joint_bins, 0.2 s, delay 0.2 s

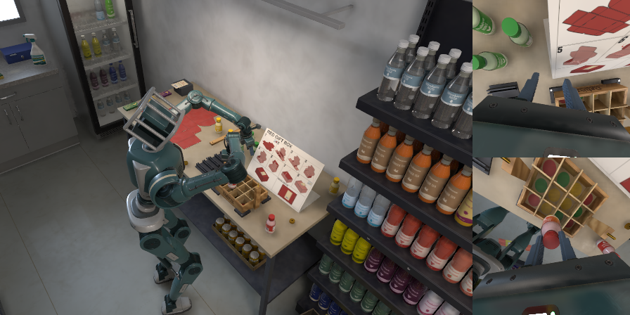R joints 122 24 -110 106 -64 78 9, 402 -62 1069, 0 -1 -100, 90 -43 1, 29. L joints 109 23 -119 78 -78 65 49, 587 133 1001, 23 -1 -97, -3 -100 0, 48. Torso joints 414. Base. Camera -105 -1332 2331, 29 70 -65, 93 -36 3

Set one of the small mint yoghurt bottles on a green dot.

122 114 126 124 124 121 136 61 123 147 134 119 127 118 84 111 128 128 128 128
